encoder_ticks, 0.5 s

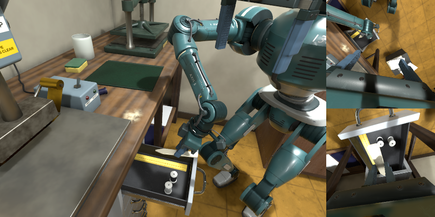R joints 95 8 -122 93 75 -74 134, 471 -60 172, 27 -28 -92, 70 71 -1, 22. L joints 140 14 -119 68 -41 97 -135, 473 85 572, 0 0 -100, 0 100 0, 110. Torso joints 241. Camera 756 271 672, -43 -68 -59, -86 51 4
3129,2138,665,3103,2906,1202,3576,22,3637,2203,695,2825,1578,3156,514,110,241

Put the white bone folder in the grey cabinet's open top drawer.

3105,2135,662,3076,2902,1212,3573,0,3637,2203,695,2825,1578,3156,514,110,241
